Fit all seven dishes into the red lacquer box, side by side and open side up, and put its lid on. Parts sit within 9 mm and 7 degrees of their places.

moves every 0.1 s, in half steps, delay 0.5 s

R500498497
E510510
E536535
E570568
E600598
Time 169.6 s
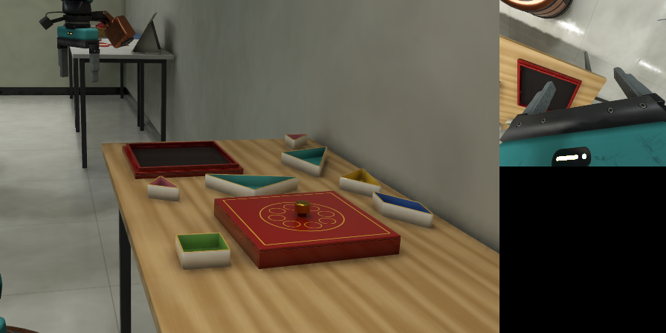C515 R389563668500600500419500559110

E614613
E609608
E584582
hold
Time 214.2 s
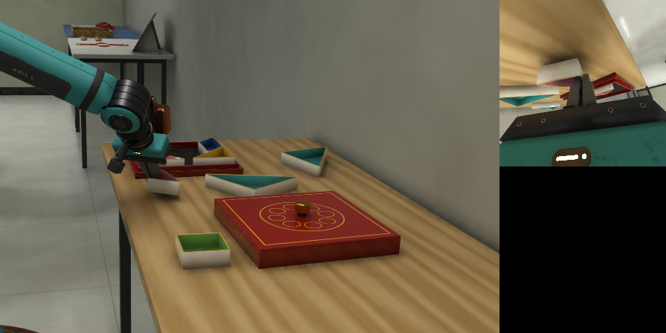C515 R449605596514578561403500523003

R520496661502514499500
R520498662502514499500
R521498662504514499500
R519498659504514499500
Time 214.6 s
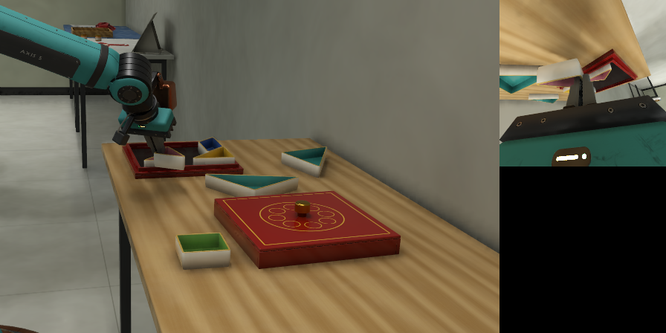C515 R451593610517579559404500528003

R518502652502514499500
R517506638502512499500
R514514610502510499500
R510518577
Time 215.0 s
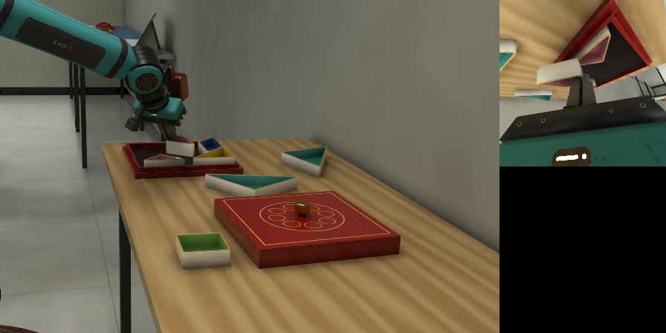C515 R455592636522579558406500535003

R505516542
R501512520
hold
hold
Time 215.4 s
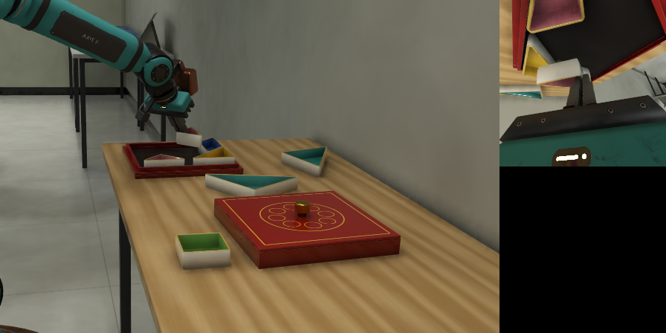C515 R458592659526579556409500542003

R499498498
hold
hold
R499498498
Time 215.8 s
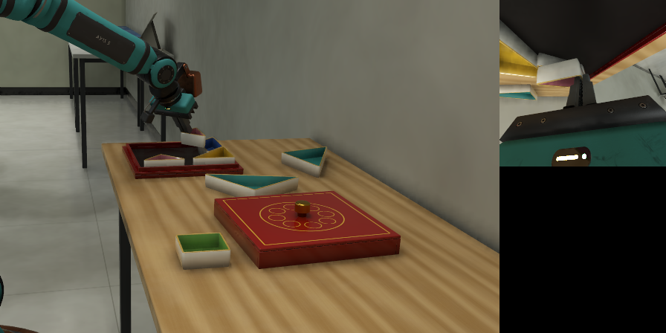C515 R460596672528578556411500545003

R499502498498502501500
R499506498
R499510498
R499510498
R499510498
R499510498
R499512498
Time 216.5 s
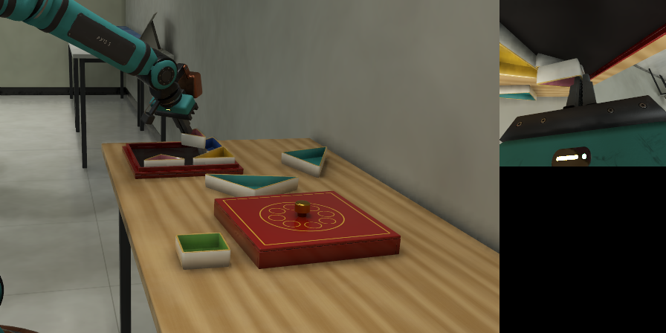C515 R460596672528578556411500545003

R499512498
R499512498
R499510498
R499510498
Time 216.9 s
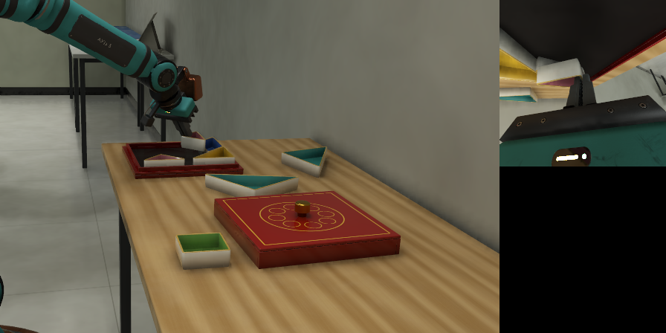C515 R460598672528578555411500546003

R499510498
R499512498
R502512499
R502512499
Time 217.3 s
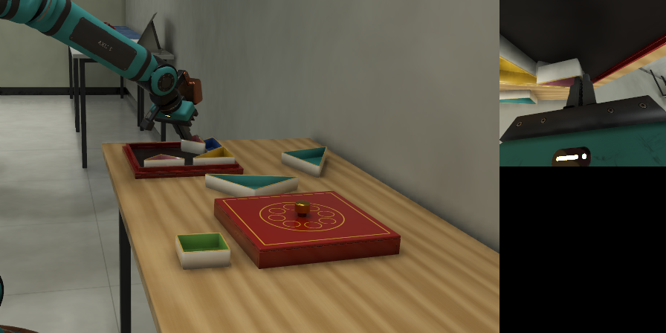C515 R460600672528579555411500546003

R502510499
R502510499
R502508499
hold
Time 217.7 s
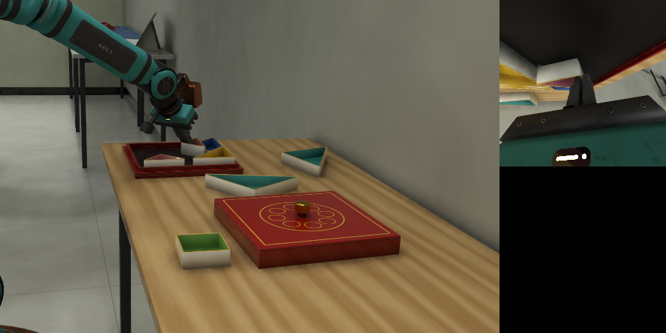C515 R460603672528578555411500546003

R499500498
R499496498
hold
hold
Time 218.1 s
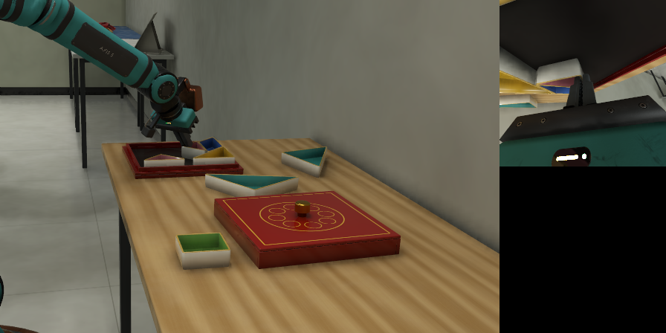C515 R460605672528579555411500546003

hold
hold
hold
R497498499500500500511
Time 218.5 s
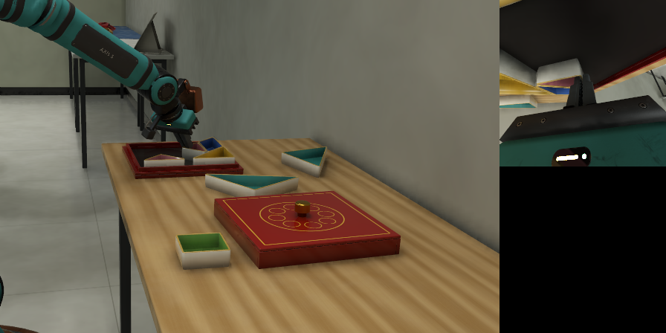C515 R460606672529578555411500546003

hold
hold
hold
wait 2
R499490498
